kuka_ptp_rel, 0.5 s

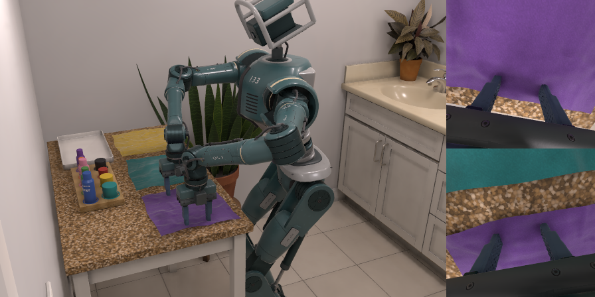R joints 93 -11 -112 75 -81 69 -17, 397 127 13, 0 0 -100, -98 -20 0, 60. L joints 101 72 -122 121 81 -70 -29, 358 321 13, 0 0 -100, -98 -21 0, 58. Torso joints 362. Base. Camera 497 1527 785, -16 -90 -40, -98 18 -1

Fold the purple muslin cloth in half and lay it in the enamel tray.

R: PTP_REL {A1 0.04, A2 0.01, A3 -0.04, A4 0.11, A5 -0.11, A6 -0.07, A7 0.12}
R: GRIP(53.0)
L: PTP_REL {A1 0.05, A2 -0.05, A3 0.03, A4 0.08, A5 -0.08, A6 -0.17, A7 0.16}
L: GRIP(54.4)
